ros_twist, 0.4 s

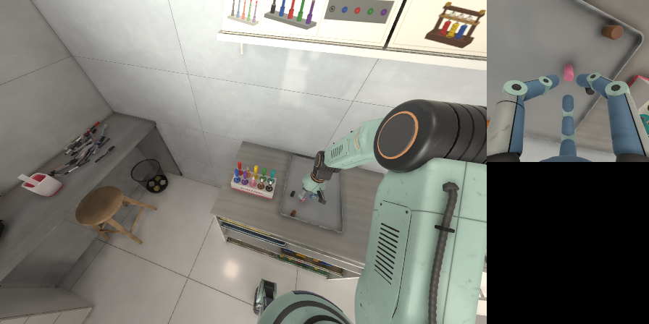R 464 54 81, 0 0 -100, 15 99 0, 30, tips 0 -23 146, 20 11 147, -20 12 146. Base. Camera 41 233 787, 58 19 -79, 31 -95 0

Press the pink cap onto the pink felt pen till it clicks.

twist: {linear: {x: 0.000, y: 0.001, z: -0.067}, angular: {x: 0.00, y: 0.00, z: 0.00}}
gripper: {position: 0.030}
thumb: {thumb_x: 0.000, thumb_y: 0.000, thumb_z: 0.000}
index: {index_x: 0.000, index_y: 0.000, index_z: 0.000}
middle: {middle_x: 0.000, middle_y: 0.000, middle_z: 0.000}
cmd_vel: {linear: {x: 0.000, y: 0.000}, angular: {z: 0.000}}
